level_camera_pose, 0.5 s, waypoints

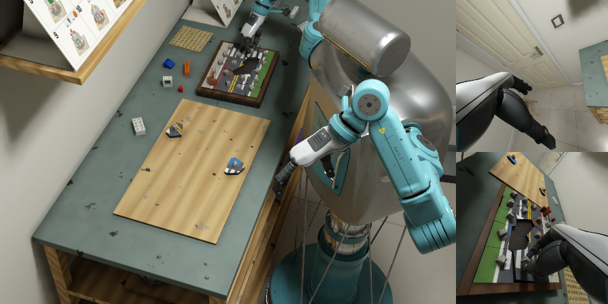R 112 1451 1931, 3 100 7, -71 7 -71, 2, tips 15 34 124, 16 59 125, 6 44 72. L 172 976 868, 0 100 0, 93 0 37, 96, tips 15 12 123, 21 -106 124, 4 -106 125. Base. Camera 1509, 1 72 70, 100 -2 0
R528863733503600507429507429002t500500500i500500500m500500500 L543744467500600500593500537096t500500500i500500500m500500500 B500500500

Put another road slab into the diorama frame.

R528864733503600507430507428000t500502499i500499500m500500501
